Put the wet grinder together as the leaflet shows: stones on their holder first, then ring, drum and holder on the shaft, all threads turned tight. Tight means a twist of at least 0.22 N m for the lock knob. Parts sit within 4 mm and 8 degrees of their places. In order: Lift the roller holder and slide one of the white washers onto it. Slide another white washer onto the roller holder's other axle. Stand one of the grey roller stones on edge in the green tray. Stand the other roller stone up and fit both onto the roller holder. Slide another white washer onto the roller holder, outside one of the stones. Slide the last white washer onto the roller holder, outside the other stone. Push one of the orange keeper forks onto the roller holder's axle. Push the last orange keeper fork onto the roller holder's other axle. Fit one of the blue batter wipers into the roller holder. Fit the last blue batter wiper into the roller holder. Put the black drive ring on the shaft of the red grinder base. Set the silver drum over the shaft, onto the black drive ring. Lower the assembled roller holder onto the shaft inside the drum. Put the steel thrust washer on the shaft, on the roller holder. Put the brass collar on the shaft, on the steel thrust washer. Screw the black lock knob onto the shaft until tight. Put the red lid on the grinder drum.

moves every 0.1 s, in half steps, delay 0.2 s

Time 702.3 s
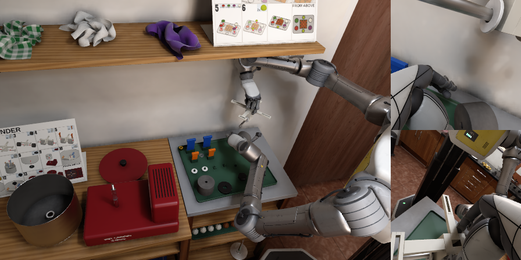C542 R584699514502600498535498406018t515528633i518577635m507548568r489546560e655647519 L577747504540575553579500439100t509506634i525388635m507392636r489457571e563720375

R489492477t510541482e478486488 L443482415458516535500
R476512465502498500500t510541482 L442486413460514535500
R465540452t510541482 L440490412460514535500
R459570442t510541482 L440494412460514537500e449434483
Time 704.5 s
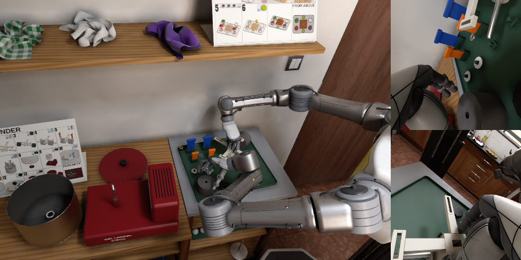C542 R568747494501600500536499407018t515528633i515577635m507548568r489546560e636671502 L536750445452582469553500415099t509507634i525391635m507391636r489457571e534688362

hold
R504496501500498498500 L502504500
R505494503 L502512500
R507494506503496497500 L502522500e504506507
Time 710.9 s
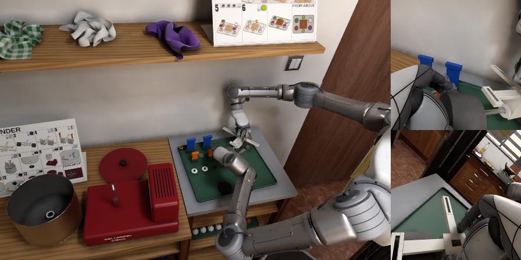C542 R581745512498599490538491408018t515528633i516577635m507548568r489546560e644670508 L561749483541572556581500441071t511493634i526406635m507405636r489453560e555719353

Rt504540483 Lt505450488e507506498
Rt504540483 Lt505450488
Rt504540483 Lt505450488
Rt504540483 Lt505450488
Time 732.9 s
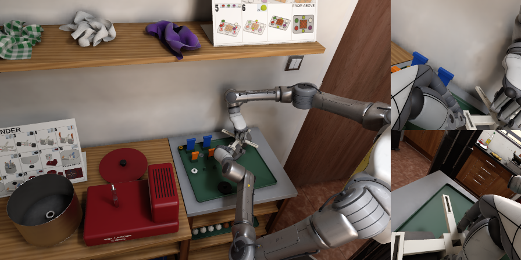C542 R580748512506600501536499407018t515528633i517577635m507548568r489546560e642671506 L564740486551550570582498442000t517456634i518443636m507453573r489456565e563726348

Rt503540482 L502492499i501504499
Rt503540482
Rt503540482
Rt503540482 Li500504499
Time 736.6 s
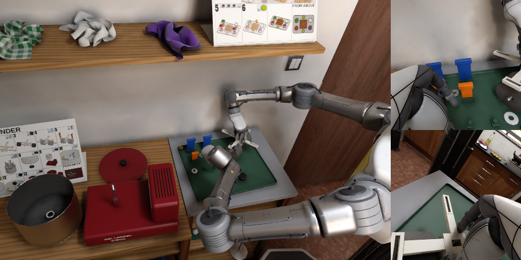C542 R580748512506600501536499407018t515528633i517577635m507548568r489546560e642671507 L542747469526595516553500415027t514480634i517420635m507453580r489457571e532685351

Rt503540482 L464516495480514538500t500501500i499500500m499500500r500500499
Rt503540482 L464518497480514538500t499502501i499496501m500500501r500500501
Rt503540482 L463518499482514537500t499505501
Rt503540482 L466518504482514537500r500500501
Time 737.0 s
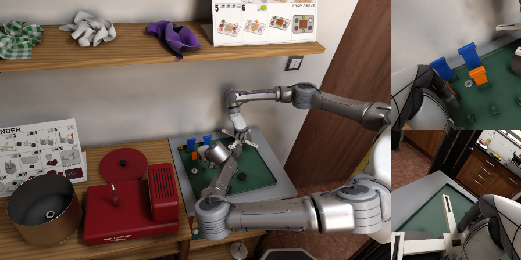C542 R580748512506600501536499407018t515528633i517577635m507548568r489546560e642671507 L532752468500600500544500410024t514478634i516421635m507453580r489457571e530680358

Rt503540482 L470520505482514539500e507496545
Rt503540482 L472522505484514537500e508500541
Rt503540482 L476522504487512536500
Rt503540482 L485518502491510529500
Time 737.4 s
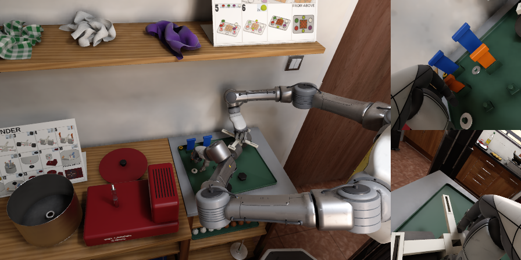C542 R580748512506600501536499407018t515528633i517577635m507548568r489546560e642670507 L525756468475596491535500406025t514478634i516420636m507453580r489457571e531679365

Rt503540482 L491514502493508519500
Rt503540482 L498508500495504511500
Rt503540482
Rt503540482 L500498498
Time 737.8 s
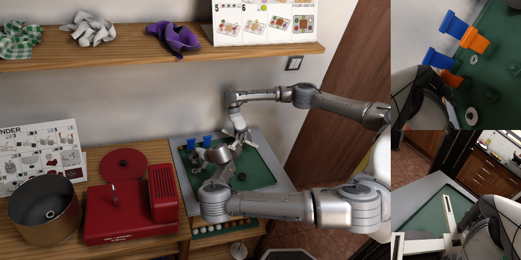C542 R580748512506600501536499407018t515528633i517577635m507548568r489546560e642671507 L521759469460591487530499405025t514478634i516420636m507453580r489457571e533681369

Rt503540482
Rt503540482
Rt503540482
Rt503540482 L502500499
Rt503540482 L504504499
Rt503540482 L506510500
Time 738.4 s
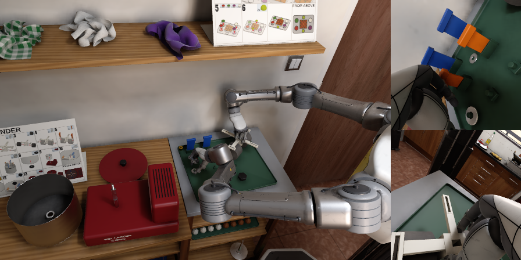C542 R580748512506600501536499407018t515528633i517577635m507548568r489546560e642671507 L521759469460591487530499405025t514478634i516420636m507453580r489457571e533681369

Rt503540482 L506518500
Rt503540482 L508524502502500500500t500498500i500504500
Rt503540482 L508522502t501495500i500506500
Rt503540482 L504514499i500506500
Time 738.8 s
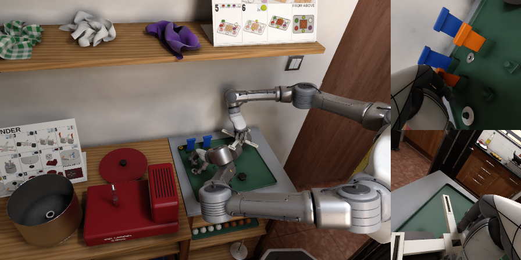C542 R580748512506600501536499407018t515528633i517577635m507548568r489546560e642671507 L522763469460591487530500405024t514478634i516421636m507453580r489457571e534684370

Rt503540482 L502504499t501496500i500507499
Rt503540482 Lt500496500i500507499
Rt503540482
Rt503540482 Lt500499500i500503500
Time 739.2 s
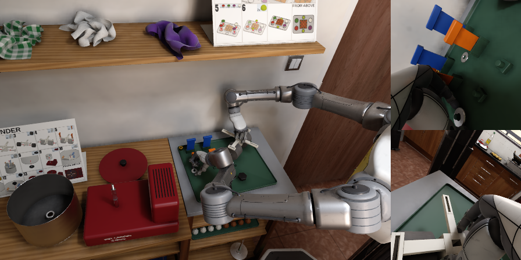C542 R580748512506600501536499407018t515528633i517577635m507548568r489546560e642671507 L523765469460591487530500405017t515473634i516427636m507453580r489457571e535686370

Rt503540482 Lt500494498i501507498m500500499r500500499
Rt503540482 Lt501486496i502515496m500500496r500500497
Rt503540482 Lt501481494i503520493
Rt503540482 Lt500488497i502513496m500500496r500500497
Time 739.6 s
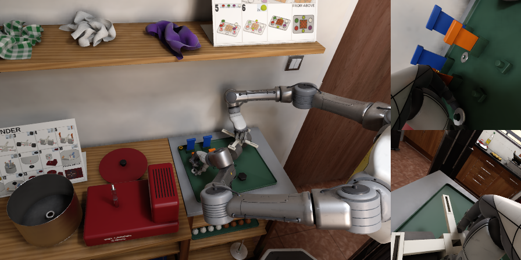C542 R580748512506600501536499407018t515528633i517577635m507548568r489546560e642671507 L523765469460591487530500405014t515471634i516429635m507453580r489457571e535686370

Rt503540482 Lt500487497i502514496m500500497r500500497
Rt503540482 Lt500493499i501507498m500500497r500500497
Rt503540482 Lt500494499i501506499m500500497r500500497
Rt503540482 Lt500494499m500500497r500499497
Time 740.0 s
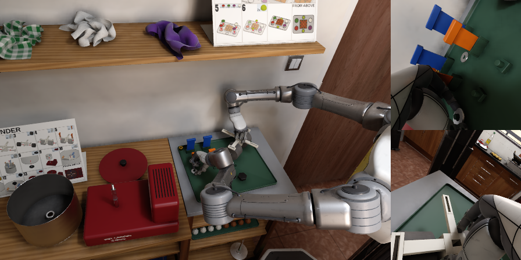C542 R580748512506600501536499407018t515528633i517577635m507548568r489546560e642671507 L523765469460591487530500405012t515470633i516431635m507453575r489457567e535686370

Rt503540482 Lt500493499m500500497r500499497
Rt503540482 L502498499t500491498i501508498m500500497r500499497
Rt503540482 L502494499t501489497i502511497m500500497
Rt503540482 L502490499t500491498i501509498m500499498r500499498
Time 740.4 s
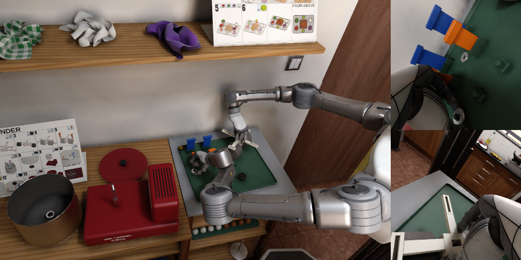C542 R580748512506600501536499407018t515528633i517577635m507548568r489546560e642671507 L523765469460591487530500405012t515470634i516430635m507453571r489456563e535686370

Rt503540482 L502480499500500498500t500494498i501507498m500499498
Rt503540482 L504472499503498495500t500494498m500499499r500498499e492480500
Rt503540482 L509462498509496488500t500494499
Rt503540482 L519460497518494480500t500493498
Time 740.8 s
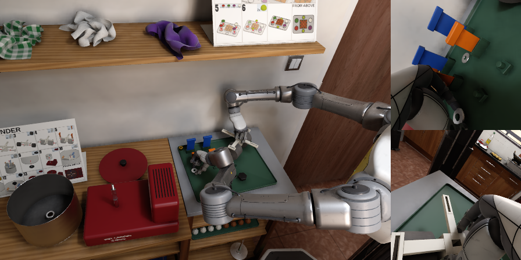C542 R580748512506600501536499407018t515528633i517577635m507548568r489546560e642671507 L523763469461591488530500405013t515470634i516430635m507452568r489455561e534683369

Rt503540482 L533462494526492470500t500493499
Rt503540482 L543468494534494463500t500491498i501508498
Rt503540482 L549476496538494458500t501489497i502510497
Rt503540482 L552488499539492454500t501487497i502512497
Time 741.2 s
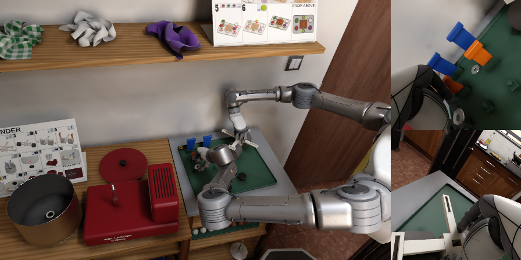C542 R580748512506600501536499407018t515528633i517577635m507548568r489546560e642671507 L530754469481598504536511407013t515470634i516431635m507452568r489453560e532684359

Rt503540482 L553496503537490452500t501485496i502514496e523554452
Rt503540482 L550502507533488451500t501484496i502516495
Rt503540482 L547506512530486448500t501483495i503517494
Rt503540482 L546508514528482445500t501482495i503519494
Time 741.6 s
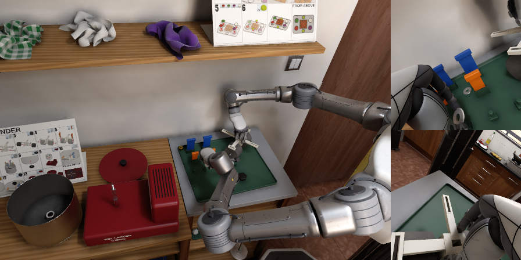C542 R580748512506600501536499407018t515528633i517577635m507548568r489546560e642670507 L542753471514595529548519415012t515469633i516431635m507452568r489453560e536694348

Rt503540482 L545510518528480447500t501482495
Rt503540482 L546512520525478449500t501481495
Rt503540482 L547516526525474451500t502481495
Rt503540482 L547518533524474453500t501481495
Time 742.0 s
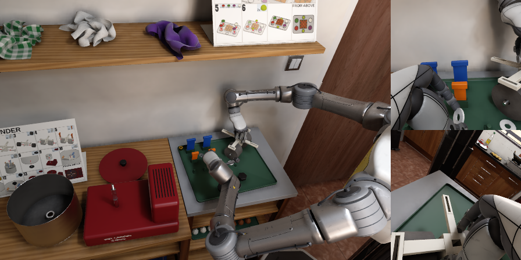C542 R580748512506600501536499407018t515528633i517577635m507548568r489546560e642671507 L551754475540579548564514424012t515469634i517431635m507452568r489453560e547711344

Rt503540482 L548520539525474457500t501482495
Rt503540482 L545520540523476465500t501482495
Rt503540482 L537518532517482475500t501482494
Rt503540482 L525512523512488486500t501481494
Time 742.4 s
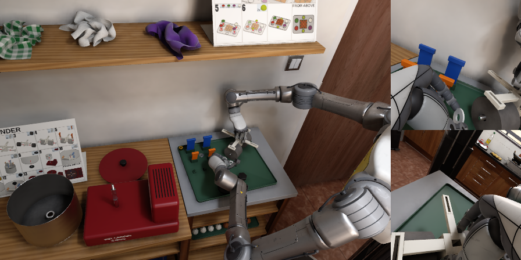C542 R580748512506600501536499407018t515528633i517577635m507548568r489546560e642671506 L561757483552552568579501439012t515469634i516431635m507452568r489453560e569730347

Rt503540482 L513504514t501484495i502516495
Rt503540482 L505500503502498499500t501487497i502514496
Rt503540482 Lt500493498i501508498
Rt503540482 Lt500493498
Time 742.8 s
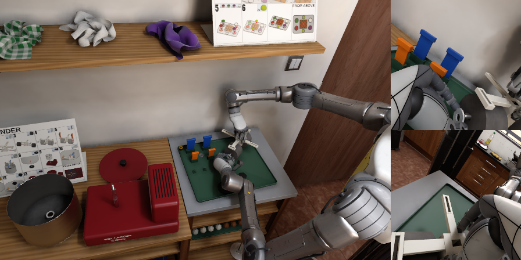C542 R580748512506600501536499407018t515528633i517577635m507548568r489546560e642671506 L565759488551543575583498444012t515469634i516431635m507452568r489453560e578735350

Rt503540482 Lt500492498
Rt503540482 L502498500t500492498
Rt503540482 L503498503500498502500
Rt503540482 L505496505
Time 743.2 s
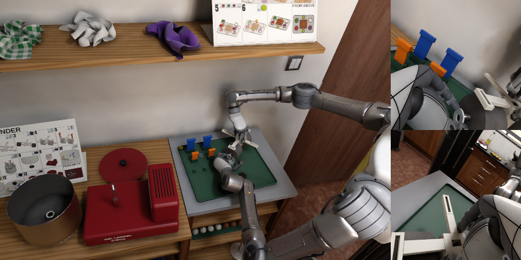C542 R580748512506600501536499407018t515528633i517577635m507548568r489546560e642671506 L565759488551542575583497444013t515470634i516431635m507452568r489453560e578735350

Rt503540482 L506496508498498501500
Rt503540482 L508498510
Rt503540482 L509498513500498502500e504500517
Rt503540482 L508498510
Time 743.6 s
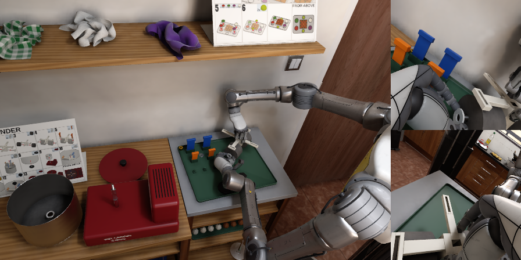C542 R580748512506600501536499407018t515528633i517577635m507548568r489546560e642671506 L566759490550544575584498446013t515470634i516431635m507452568r489453560e580736352

Rt503540482 L507498506t500490498i501509498
Rt503540482 L507498504t501488497i502511497
Rt503540482 Lt501486497i502513497
Rt503540482 L505498503t501485496i503515495
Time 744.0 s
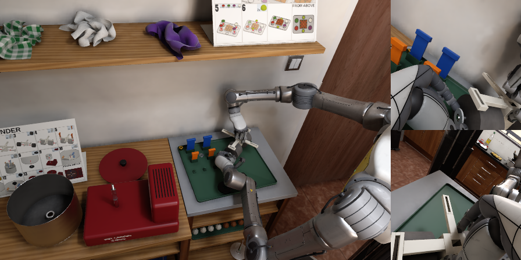C542 R580748512506600501536499407018t515528633i517577635m507548568r489546560e642671506 L567759491549544575584498446013t515470634i516431635m507452568r489453560e580736353

Rt503540482 Lt501483495i503517494
Rt503540482 Lt501487497i502513496
Rt503540482 Lt500496499i500503499
Rt503540482 Lt500501500i499499500
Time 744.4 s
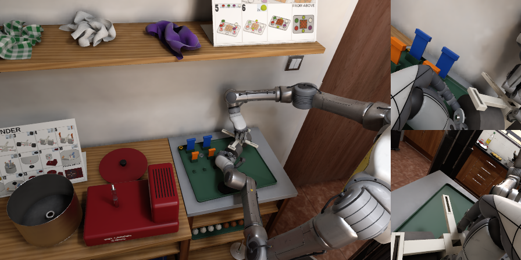C542 R580748512506600501536499407018t515528633i517577635m507548568r489546560e642671506 L567759491549544575584498446012t515470634i517431635m507452568r489453560e581736353

Rt503540482 Li500499500
Rt503540482 Lt500501500i500499500
Rt503540482 Lt500501500i500499500
Rt503540482 Lt500504500i500496500
Rt503540482 Lt499505500i500495500
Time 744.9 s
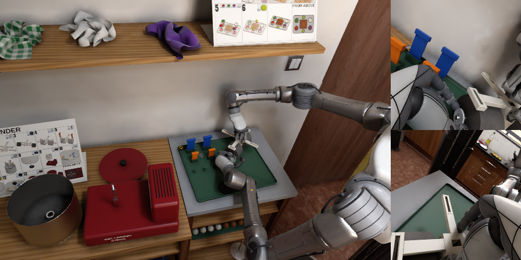C542 R580748512506600501536499407018t515528633i517577635m507548568r489546560e642671506 L567758492549544575584498446015t515471634i517429635m507452568r489453560e580736353

Rt503540482
Rt503540482 Lt499504500i500496500
Rt503540482 Li500497501
Rt503540482
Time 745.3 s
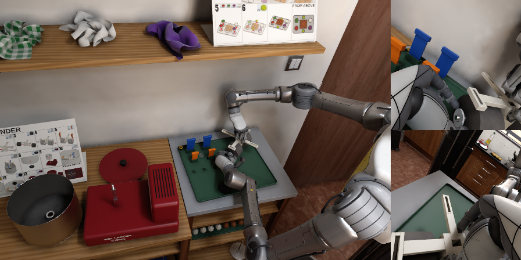C542 R580748512506600501537499407018t515528633i517577635m507548568r489546560e642671506 L567758492549544575584498446020t514475633i516426635m507452568r489453560e581736354

Rt503540482 Lt500499500i500500501m499501512r500503511
Rt503540482 Lt501491499i501508498m499501510r500503509
Rt503540482 L500498498t501484497i502514496m500500504r500501504
Rt503540482 L498500493t501487498m500500497r500500497
